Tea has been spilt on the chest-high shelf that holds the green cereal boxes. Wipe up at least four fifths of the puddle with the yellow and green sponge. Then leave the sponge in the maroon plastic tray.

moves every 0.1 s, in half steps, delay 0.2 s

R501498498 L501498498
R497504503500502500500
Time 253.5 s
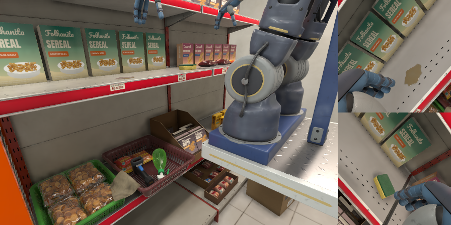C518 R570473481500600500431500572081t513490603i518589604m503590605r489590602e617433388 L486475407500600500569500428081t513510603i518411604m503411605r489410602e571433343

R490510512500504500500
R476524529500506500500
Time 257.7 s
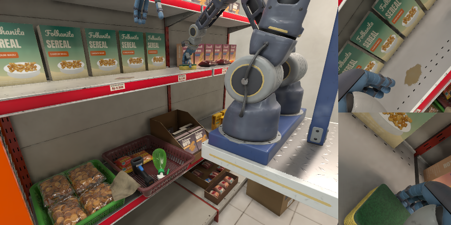C518 R528521529500600500464500593066t513500604i518577605m503579605r490579602e577441441 L486475407500600500569500428081t513510603i518411604m503411605r489410602e571433343

Rt500513500i500493500m500497500r500494500
Rt501525498i500486499m500493499
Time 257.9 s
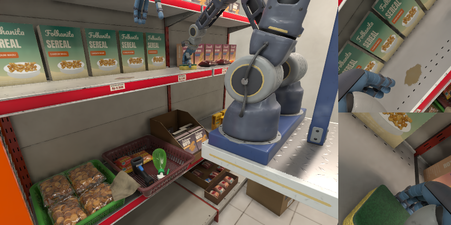C518 R528521529500600500464500593062t513502605i518576606m503576605r490577602e577441441 L486475407500600500569500428081t513510603i518411604m503411605r489410602e571433343

Rt501530496i500483499m500491499r500496500
R501490498t501522497m500492500r500494500
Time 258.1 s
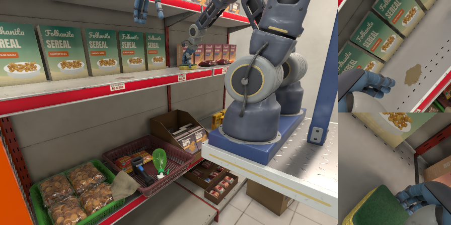C518 R528521529500600500464500593057t513505605i518574605m503576605r489574602e577441441 L486475407500600500569500428081t513510603i518411604m503411605r489410602e571433343

R501476498t500513498m500492500r500490500
R486466486500496500500t500507499m500493500r500488500
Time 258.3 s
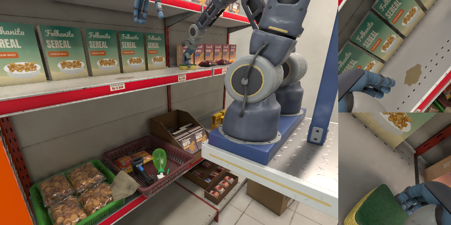C518 R528521529500600500464500593040t513517604i518567605m503571604r489573602e577441441 L486475407500600500569500428081t513510603i518411604m503411605r489410602e571433343

R461468465500486500500t500505499i500493500
R437478444500478500500t499503499i500495500r500492499
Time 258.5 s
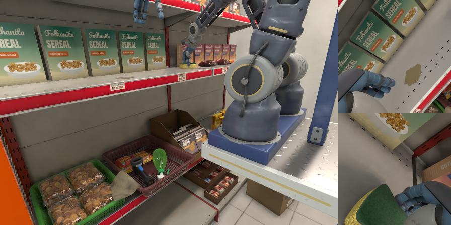C518 R528518529500600500464500593036t514518604i518565605m503568605r489568603e577441441 L486475407500600500569500428081t513510603i518411604m503411605r489410602e571433343

R423490433500474500500t499503499i500496500m500498500
R417498428500472500500t499503500i500497500
